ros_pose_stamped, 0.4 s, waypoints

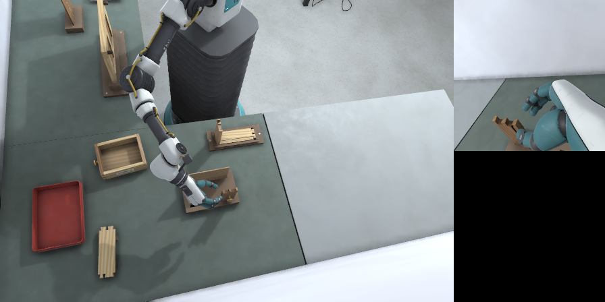R 520 -529 958, 44 69 -57, 84 -55 0, 30, tips 15 24 125, 24 69 126, 6 69 125, -10 41 66, -22 39 59. Base. Camera 672 -819 2078, -19 36 -91, 72 68 11
pose: {position: {x: 0.5202, y: -0.5293, z: 0.9580}, orientation: {x: -0.781, y: -0.422, z: -0.405, w: 0.221}}
gripper: {position: 0.0300}
thumb: {thumb_x: 0.0152, thumb_y: 0.0241, thumb_z: 0.1246}
index: {index_x: 0.0240, index_y: 0.0689, index_z: 0.1255}
middle: {middle_x: 0.0058, middle_y: 0.0691, middle_z: 0.1255}
ring: {ring_x: -0.0098, ring_y: 0.0408, ring_z: 0.0655}
little: {little_x: -0.0217, little_y: 0.0393, little_z: 0.0591}
base: {forward: 0.0000, left: 0.0000, turn_left: 0.000}

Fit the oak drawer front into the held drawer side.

pose: {position: {x: 0.5522, y: -0.4833, z: 0.9208}, orientation: {x: -0.782, y: -0.419, z: -0.408, w: 0.215}}
thumb: {thumb_x: 0.0152, thumb_y: 0.0236, thumb_z: 0.1242}
ring: {ring_x: -0.0098, ring_y: 0.0408, ring_z: 0.0657}
little: {little_x: -0.0215, little_y: 0.0393, little_z: 0.0591}
